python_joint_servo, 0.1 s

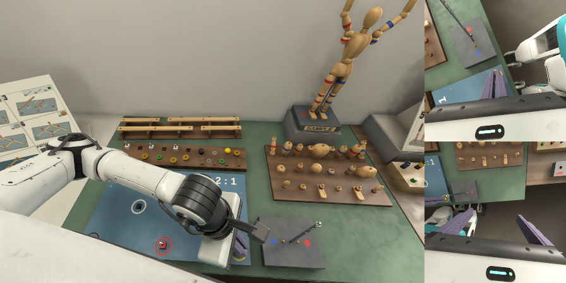R joints 101 85 -70 132 -67 112 -128, 280 -342 300, 0 0 -100, 0 -100 0, 128. L joints 52 28 -85 132 -128 79 8, 241 -26 61, 0 -38 -92, -100 2 0, 4. Torso joints 339. Base. Head 16 50. Camera 144 21 564, 62 18 -76, 28 -96 0
right.servo_j([1.763, 1.475, -1.218, 2.303, -1.173, 1.953, -2.233])
right.gripper.move(0.128)
left.servo_j([0.910, 0.485, -1.490, 2.308, -2.228, 1.384, 0.147])
left.gripper.move(0.004)
torso.move(0.339)
base.move(0.000, 0.000, 0.000)
head.move(0.281, 0.868)

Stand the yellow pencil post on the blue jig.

right.servo_j([1.763, 1.474, -1.218, 2.303, -1.173, 1.954, -2.232])
left.servo_j([0.935, 0.485, -1.493, 2.282, -2.166, 1.368, 0.045])
left.gripper.move(0.000)
